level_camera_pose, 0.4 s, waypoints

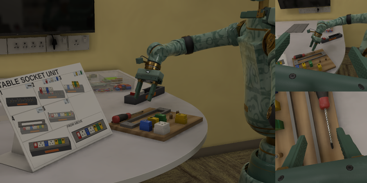R 24 450 1781, -30 85 -43, -82 0 57, 56. L 384 100 1410, -53 7 85, 82 30 49, 110. Base. Camera 545, 0 23 97, 100 0 0
R506612695470585457418500557056 L596525602447507585582530549110 B500500500

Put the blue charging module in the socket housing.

R508612657469584456418500558056
